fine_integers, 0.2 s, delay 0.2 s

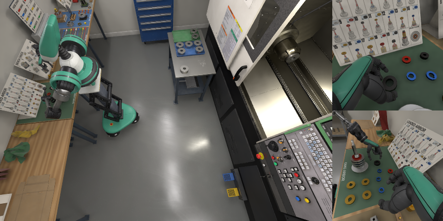R 487 -301 196, -41 29 -86, 58 81 0, 28, tips 15 17 124, 15 77 125, 6 44 74, -10 40 66, -21 39 59. L 511 6 57, 0 -49 -87, -100 0 0, 36, tips 15 -12 124, 15 -82 125, 6 -43 74, -10 -40 66, -21 -39 60. Base. Camera -684 943 1361, -4 -43 -90, -99 13 -2
48669,-30140,19589,-8042,-25039,-2128,2835,1528,1677,12412,1528,7662,12541,642,4362,7443,-987,4023,6597,-2115,3878,5928,51117,607,5741,19339,-19249,5068,3558,1487,-1193,12422,1490,-8173,12540,642,-4328,7440,-1012,-4041,6630,-2121,-3872,5971,0,0,0

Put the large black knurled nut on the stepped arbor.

48644,-30115,19601,-8040,-25040,-2130,2829,1537,1657,12437,1534,7711,12510,643,4404,7439,-994,4020,6584,-2100,3947,5886,51402,592,5005,19366,-19251,5083,3567,1484,-1200,12423,1486,-8176,12537,643,-4329,7450,-1019,-4074,6624,-2088,-3877,5973,2,-1,0
